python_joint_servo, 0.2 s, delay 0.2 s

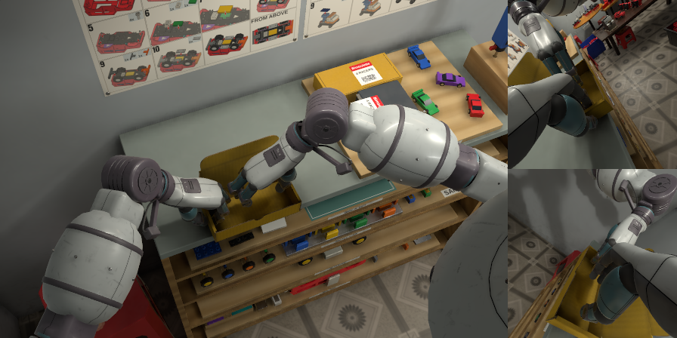R joints 75 28 -57 105 71 -72 -38, 645 72 858, 15 3 -99, -10 100 2, 59, tips 21 19 153, 29 98 155, 6 98 155. L joints 55 48 -32 107 81 -77 -50, 633 214 825, 6 1 -100, -11 99 1, 1, tips 22 -60 150, 30 -81 153, 6 -82 153. Torso joints 445. Base. Camera 62 267 1863, 53 -16 -83, -28 -96 0
right.servo_j([1.301, 0.481, -0.988, 1.827, 1.244, -1.248, -0.660])
right.gripper.move(0.059)
right.move_thumb(0.021, 0.019, 0.153)
right.move_index(0.029, 0.098, 0.155)
right.move_middle(0.006, 0.098, 0.155)
left.servo_j([0.960, 0.835, -0.557, 1.874, 1.416, -1.337, -0.869])
left.gripper.move(0.001)
left.move_thumb(0.022, -0.060, 0.150)
left.move_index(0.030, -0.081, 0.153)
left.move_middle(0.006, -0.082, 0.153)
torso.move(0.445)
base.move(0.000, 0.000, 0.000)

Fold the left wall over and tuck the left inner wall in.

right.servo_j([1.279, 0.445, -1.043, 2.007, 0.999, -1.223, -0.509])
right.gripper.move(0.066)
right.move_thumb(0.021, 0.015, 0.153)
right.move_index(0.029, 0.101, 0.155)
right.move_middle(0.006, 0.101, 0.154)
left.servo_j([0.980, 0.841, -0.545, 1.807, 1.448, -1.353, -0.931])
left.gripper.move(0.000)
left.move_thumb(0.024, -0.078, 0.142)
left.move_index(0.030, -0.071, 0.150)
left.move_middle(0.006, -0.076, 0.151)
